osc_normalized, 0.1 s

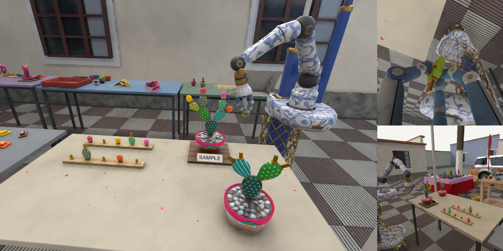R 270 -366 173, 3 29 -96, -100 9 0, 10, tips 0 -25 147, 2 6 142, -8 3 147. Base. Camera 1236 -569 506, -91 -10 -41, -12 99 2

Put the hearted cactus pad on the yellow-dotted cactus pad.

[0.000, 0.000, 0.000, 0.000, 0.000, 0.000, 1.00, 0.000, 0.000, 0.000, 0.000, 0.000, 0.000, 0.000, 0.000, 0.000, -0.010, 0.100, 0.000]
